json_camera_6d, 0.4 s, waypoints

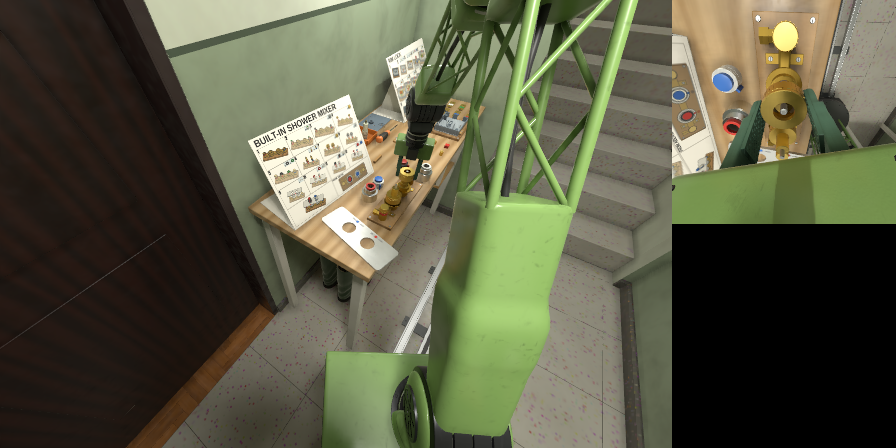R 242 -166 870, 0 66 75, 95 24 -21, 49. Camera 641, 0 -66 -76
{"arm": {"position": [0.242, -0.166, 0.870], "rotation": [0.321, -0.715, 0.622, 0.947, 0.243, -0.209], "gripper": 0.049}}

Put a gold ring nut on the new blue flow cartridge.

{"arm": {"position": [0.242, -0.159, 0.878], "rotation": [0.321, -0.714, 0.622, 0.947, 0.243, -0.209], "gripper": 0.039}}
